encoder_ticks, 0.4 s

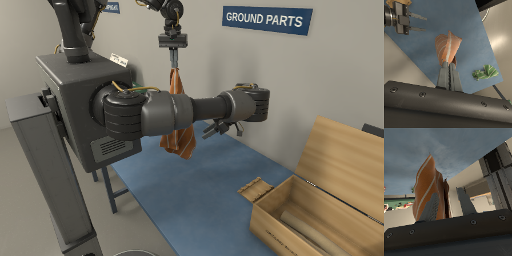R joints 84 18 -99 69 -69 48 11, 497 -67 244, -53 55 -64, -72 -70 0, 40. L joints 150 7 -122 105 -51 52 -126, 436 69 547, 0 0 -100, -69 72 0, 2. Torso joints 914. Base. Camera -119 -760 803, 53 69 -49, 79 -62 -1
3005,2255,917,2835,1261,2595,2169,40,3757,2126,664,3245,1471,2635,613,2,914,0,0,2048

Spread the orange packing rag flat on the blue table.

2958,2249,957,2885,1290,2526,2225,40,3757,2126,664,3245,1471,2635,612,0,914,0,0,2048
